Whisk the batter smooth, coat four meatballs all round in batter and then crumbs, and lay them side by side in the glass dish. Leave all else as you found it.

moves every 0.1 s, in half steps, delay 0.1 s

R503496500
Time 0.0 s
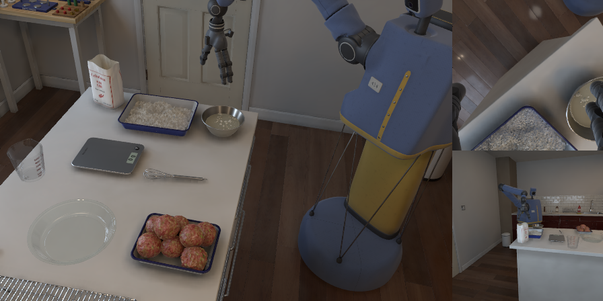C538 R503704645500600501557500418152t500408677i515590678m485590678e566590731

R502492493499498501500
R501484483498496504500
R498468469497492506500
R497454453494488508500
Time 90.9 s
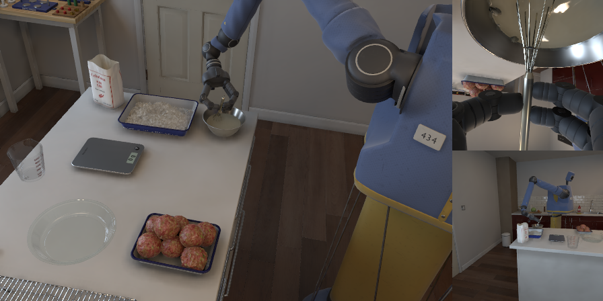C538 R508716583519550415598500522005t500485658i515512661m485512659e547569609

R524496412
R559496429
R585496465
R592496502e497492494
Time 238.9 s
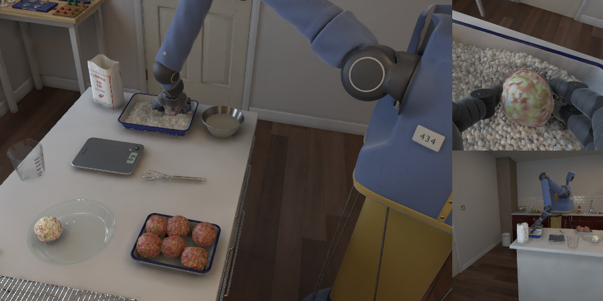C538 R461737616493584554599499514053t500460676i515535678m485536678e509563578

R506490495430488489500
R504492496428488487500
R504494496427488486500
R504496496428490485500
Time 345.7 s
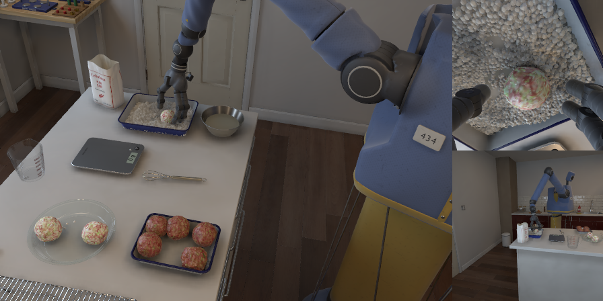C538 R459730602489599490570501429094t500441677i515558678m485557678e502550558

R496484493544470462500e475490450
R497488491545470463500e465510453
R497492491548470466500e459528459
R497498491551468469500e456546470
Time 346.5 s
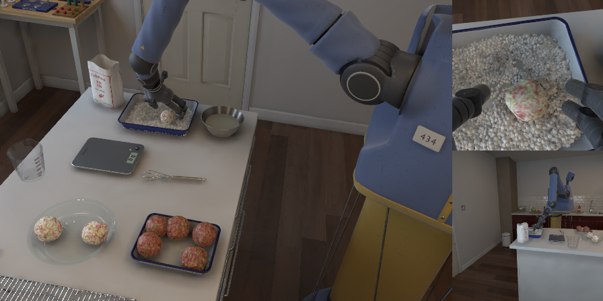C538 R458727601520580557594501466094t500441677i515558678m485557678e490558546

R504504496544474486500e447592478
R504502496541478489500
R506502497536482491500
R506500500523488495500
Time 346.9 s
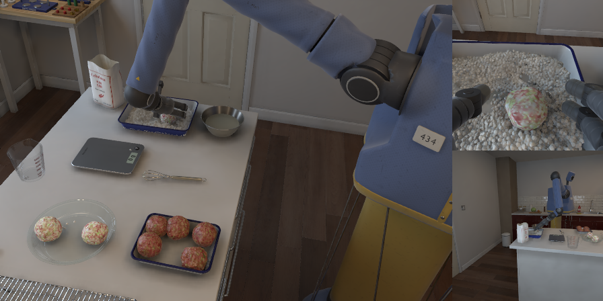C538 R458727600514559579598500482094t500441677i515558678m485557678e481573541

hold
hold
hold
hold
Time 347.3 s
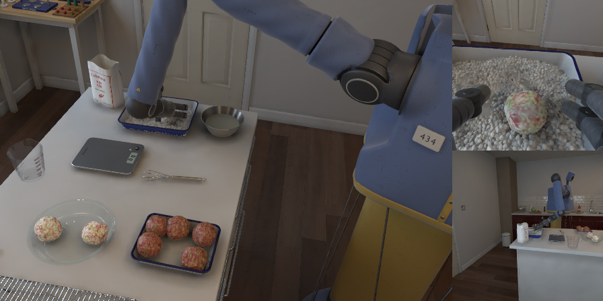C538 R458727601513556582599500484094t500441677i515558678m485557678e480576541

hold
hold
R503498500
hold
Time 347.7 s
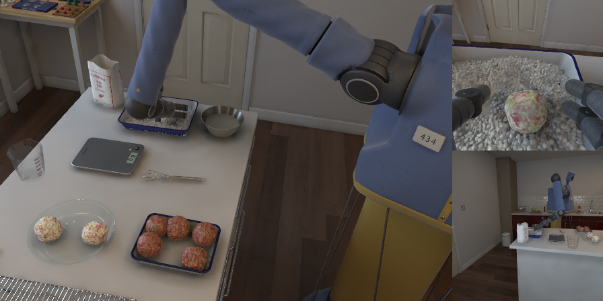C538 R458728600513556582599500484094t500441677i515558678m485557678e480576541

Rt500503500i500497500m500498500
R503506500t500511500i500489500m500490500
R503518500t500512500i500488500m500489500
R503530500t500511500i500488500m500489500
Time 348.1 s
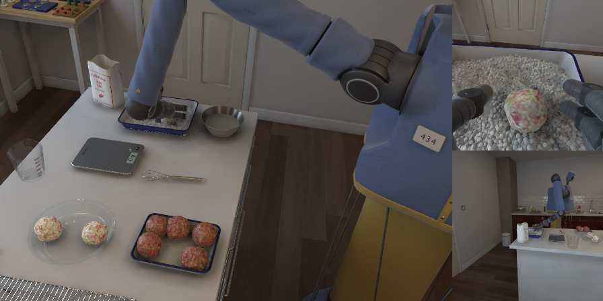C538 R458730600513556582599500484079t500449677i515550678m485550679e480578542

R503538500t500511500i500488500m500488500
R503536500t500511500i500488500m500488500
R503526500t500512500i500488500m500488500
R503512500t500512500i500488500m500487500
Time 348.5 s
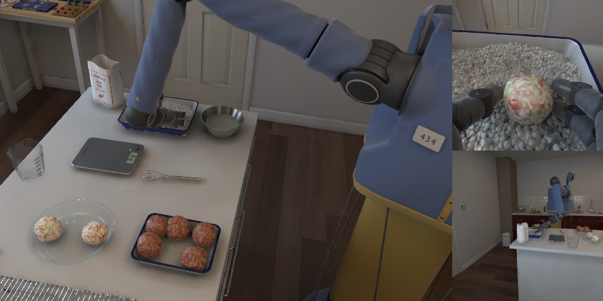C538 R458737600513556582599500484055t500460677i515537678m485538679e478586545

Rt500504499i500498499m500497499
Rt500506498i500496499m500495498
Rt500507498i500495499m500495498
hold
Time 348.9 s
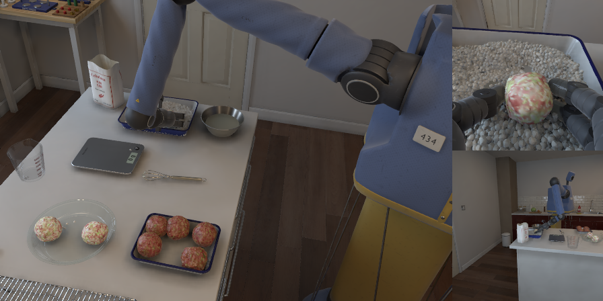C538 R458738600513556582599500484048t500464677i515534678m485534678e478587545

hold
hold
hold
hold
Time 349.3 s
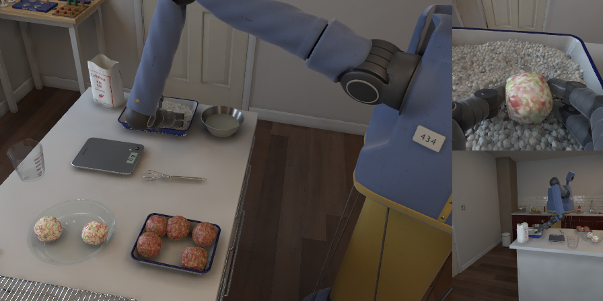C538 R458738600513556582599500484046t500465677i515533678m485534678e478587545

hold
hold
R506498500499500501500
R506498503490500504500
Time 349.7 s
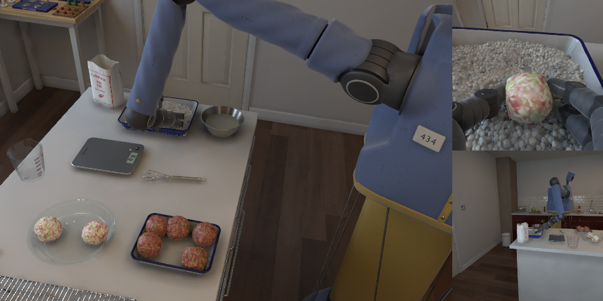C538 R458738600513556582599500484046t500465676i515532678m485533678e478586545

R504496510479500503500
R504492516464500506500
R506492521454500507500
R508490526447500508500
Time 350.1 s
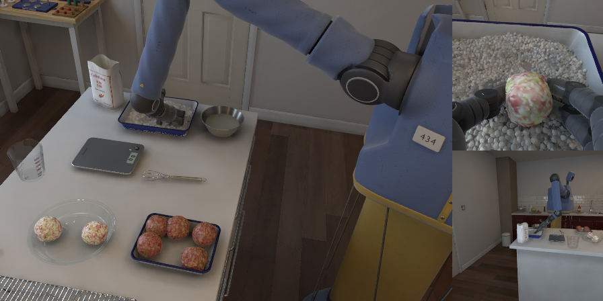C538 R458738603511573567599500484045t500465676i515532678m485533677e484570545

R507492529443500509500
R506490530442500511500
R506492533442498511500
R506492533443498509500
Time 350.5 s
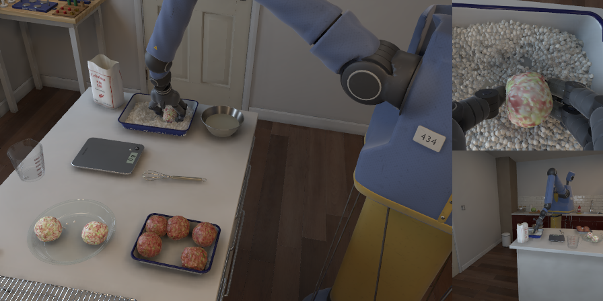C538 R459737608505594533599500484045t500466676i515532678m485533677e496555554

R507494529447500508500e537508564
R506494524453500508500e528522559
R505496523457500507500
R506496521460500507500
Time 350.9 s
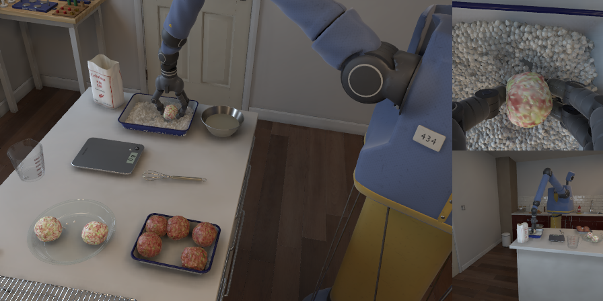C538 R460737612500600499599500484044t500466676i515532678m485533677e504556567

R506498519467500506500
R507498516473500506500
R504498513474500505500
R504496513474500505500m500497500
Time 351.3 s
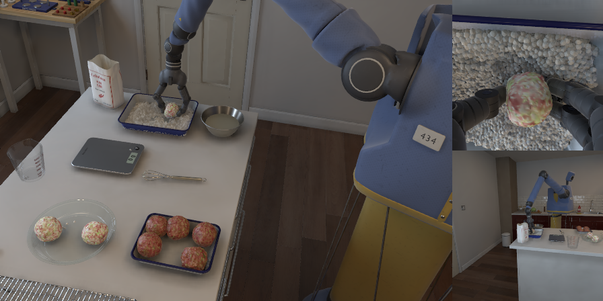C538 R461737615496597477599500484044t500466676i515532678m485533677e511562579

R505498512474500505500
R504498510477500505500
R503498509481500504500
R501498507481500504500
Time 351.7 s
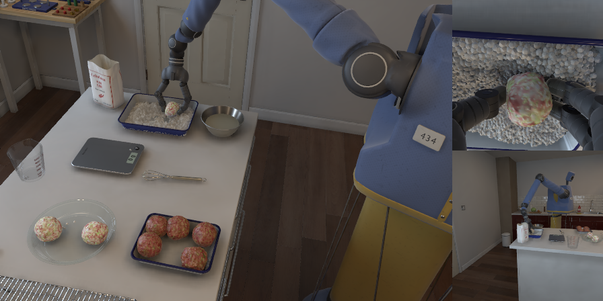C538 R461737617494592461599500484044t500466676i515532678m485533678e517570589

R503498506481500504500
R504498507481500504500
R504498507481500504500
R504498507483500502500
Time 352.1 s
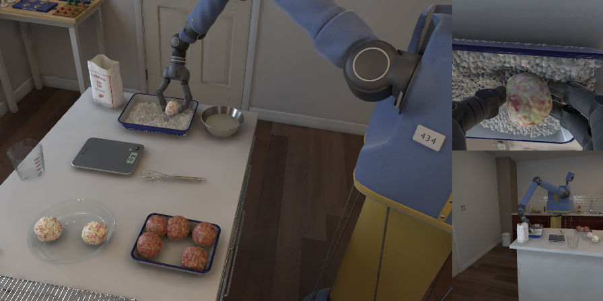C538 R461737619492585448599500484044t500466676i515532678m485533678e525579599

R503498506483500502500
R503498506483500502500
R503498506481500504500
R504498507481500504500
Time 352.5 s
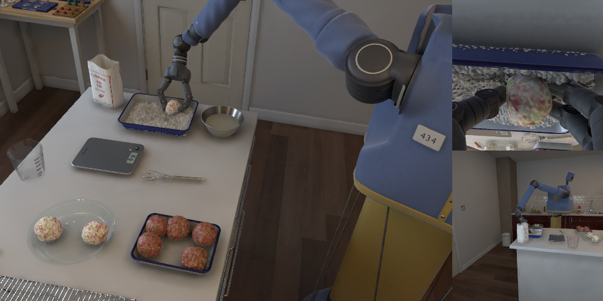C538 R461737621490577437599500484044t500466676i515532678m485533678e534589609

R504498507484500504500
R503496506484500504500
R503482503489498502500e536548524
R500468500e525514512
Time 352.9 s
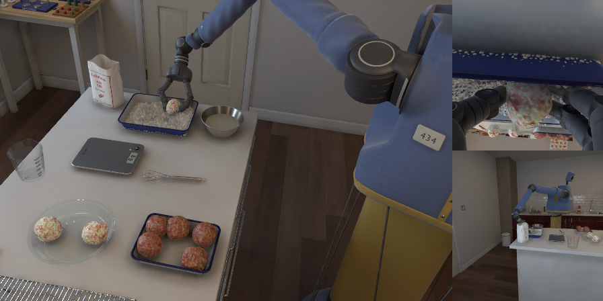C538 R462737622489569429599500485044t500466676i515532678m485533678e543599615

R497454491504498499500e509472497
R496448481511496498500e488446484
R493450469514496498500e478438477
R482464448513496499500e474446472
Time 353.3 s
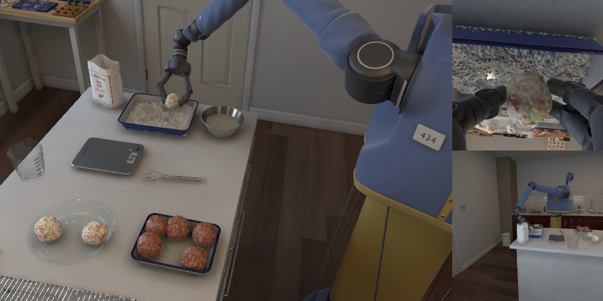C538 R461727619491574433599500487044t500466676i515532678m485533678e543585612

R474474431513496499500e469452469
R470482418513496499500
R468488407513496499500
R465490401511496498500
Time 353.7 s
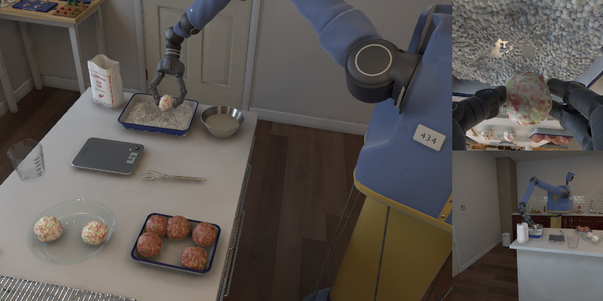C538 R455724603494580440600500490044t500466676i515532678m485533678e535571603

R464490400513496499500
R464490397513496499500
R463490390513496499500
R459488382516496499500
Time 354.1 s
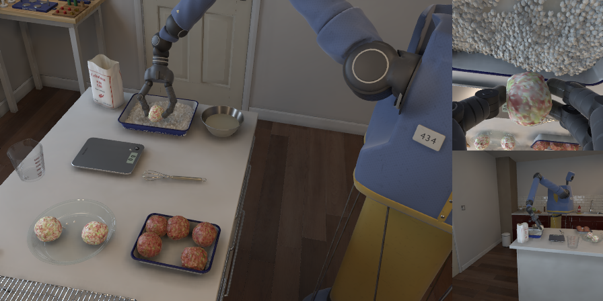C538 R447723581497585448600500493044t500466676i515532678m485533678e525561591

R458488378516494499500
R456490377516494499500
R456490377516496499500
R458488378516496499500
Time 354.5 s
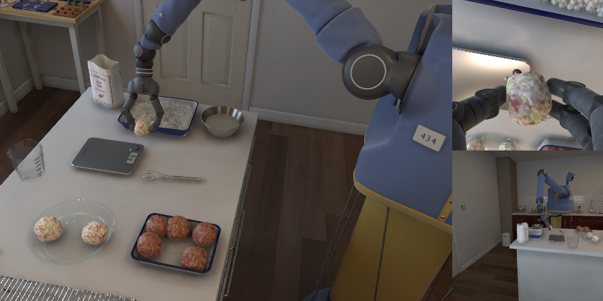C538 R437721555499591459600500497044t500466676i515532678m485533678e515554578

R459488380515494502500
R458488381515494502500
R459488380514496501500
R458490378516496499500
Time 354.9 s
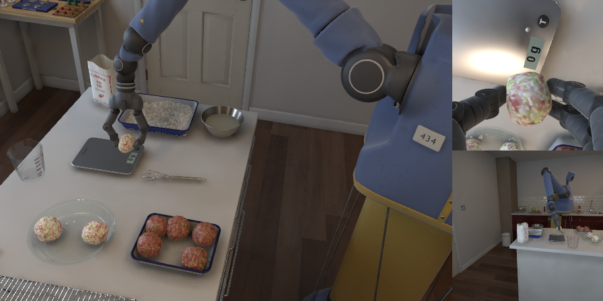C538 R428720530501595470600500501044t500466676i515532678m485533678e506552566

R459490380517496501500
R459490382515496502500
R463488390514496503500
R468490401513496502500
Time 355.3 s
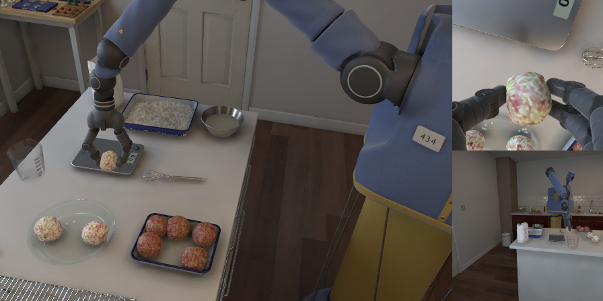C538 R419719505501598482600500505044t500466676i515532678m485533678e495556553

R471490410511496500500
R472490417510496502500
R475490420510496502500
R475490423510498502500
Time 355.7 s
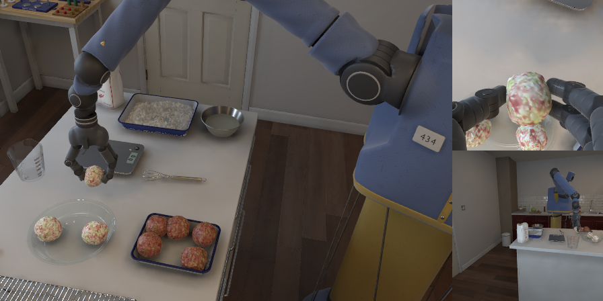C538 R412718487501600490600500508044t500466676i515532678m485533678e487559540

R475490423510498502500
R476492424510496502500e461538441
R478492430508496503500e464544452
R484492447506498503500e472530449
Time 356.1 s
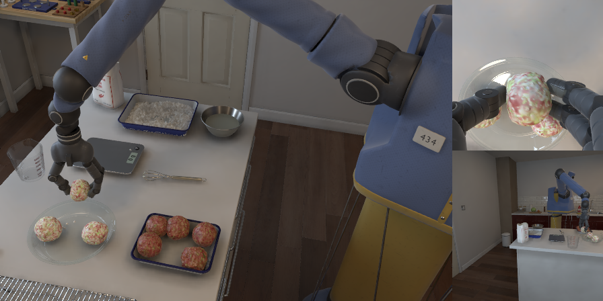C538 R406717470500600498599500510044t500466676i515532678m485533678e480564528

R490492463504498502500e480514453
hold
hold
R504496502
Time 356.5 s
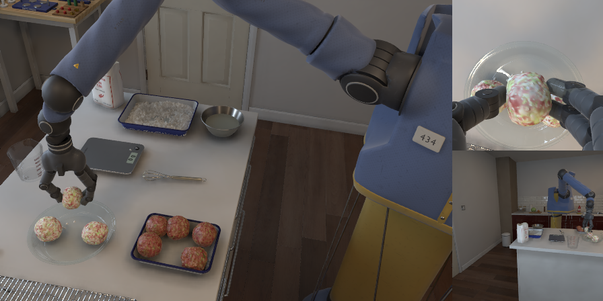C538 R404716466500600500599500511044t500466676i515532678m485533678e478565522

hold
hold
hold
R504492502
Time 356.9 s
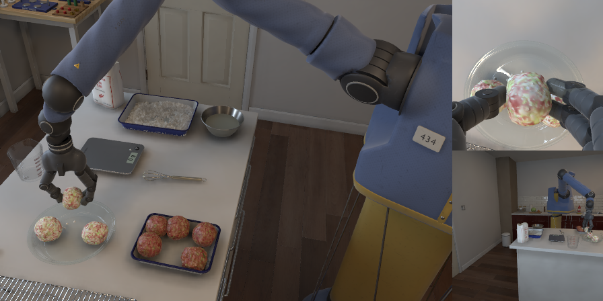C538 R404717465500600500599500511044t500466676i515532678m485533678e478565522

R506492503
hold
hold
hold
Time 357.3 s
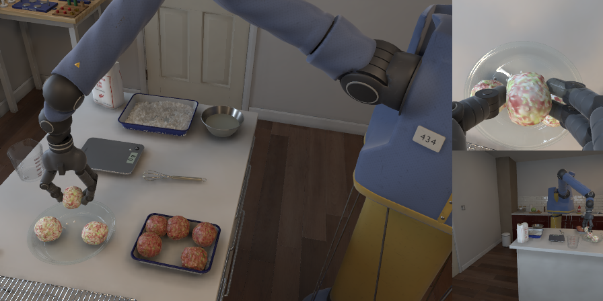C538 R405716466500600500599500511044t500466676i515532678m485533678e478565523

hold
hold
hold
hold
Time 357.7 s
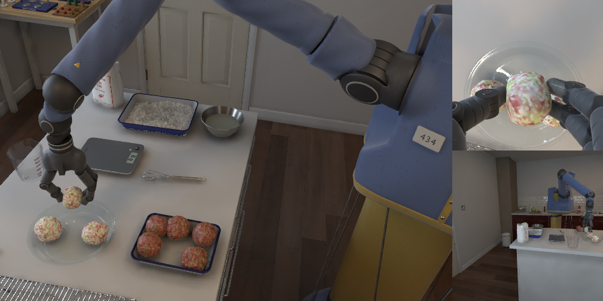C538 R405716466500600500599500511044t500466676i515532678m485533678e478565523

hold
hold
hold
hold
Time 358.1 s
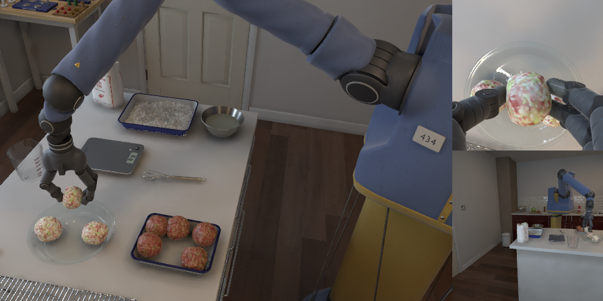C538 R405716466500600500599500511044t500466676i515532678m485533678e478565523

hold
hold
hold
hold
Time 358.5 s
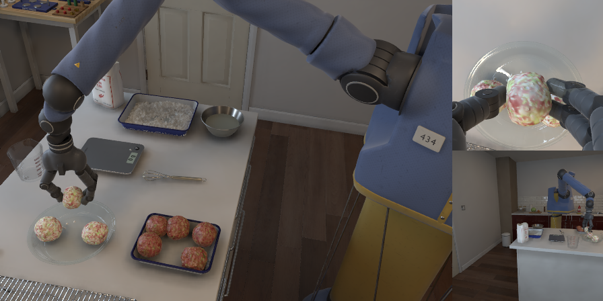C538 R405716466500600500599500511044t500466676i515532678m485533678e478565523

hold
hold
hold
hold
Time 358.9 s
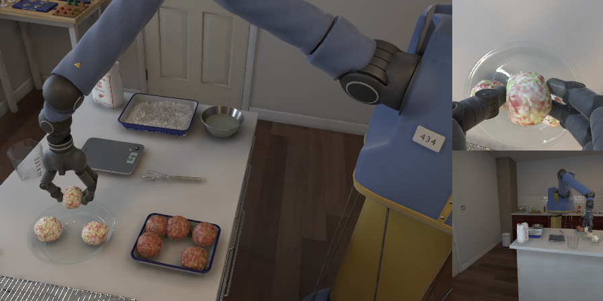C538 R405716466500600500599500511044t500466676i515532678m485533678e478565523

hold
hold
hold
hold
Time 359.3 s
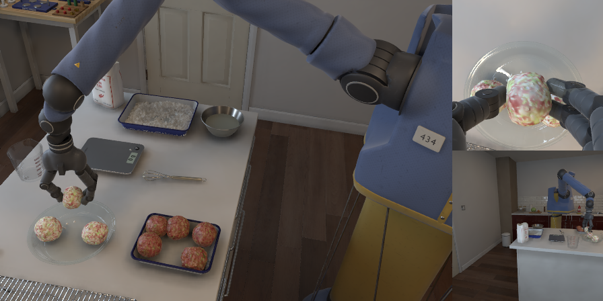C538 R405716466500600500599500511044t500466676i515532678m485533678e478565523

hold
hold
hold
hold
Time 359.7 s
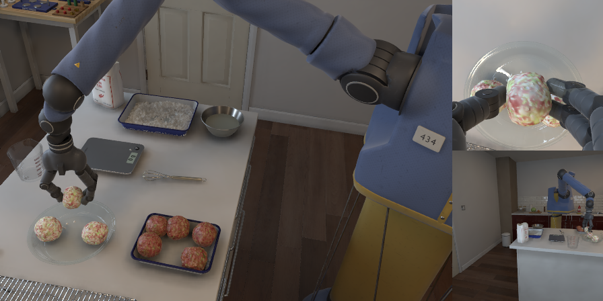C538 R405716466500600500599500511044t500466676i515532678m485533678e478565523

hold
hold
hold
hold
